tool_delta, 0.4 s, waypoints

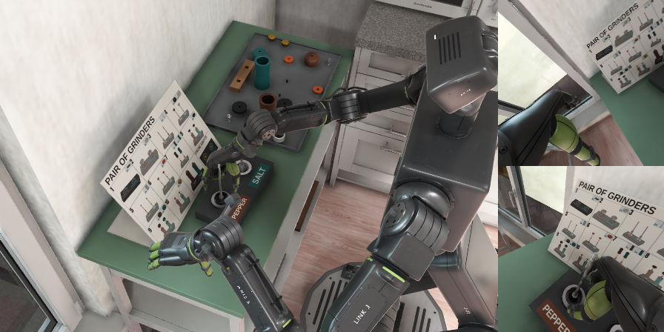R -79 1213 882, -4 93 -37, -99 1 11, 37, tips 16 12 124, 15 83 125, 7 44 68, -10 40 60, -21 39 54. L -142 1060 570, 0 100 0, 93 0 -36, 96, tips 15 12 123, 21 -106 124, 4 -106 125, -13 -107 122, -28 -104 102. Base. Camera 2085, 0 78 62, 100 0 0

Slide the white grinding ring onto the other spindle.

R556500366500500500499t499500500i500499500m500499506r500500505l500500505 L500500500 B500500500
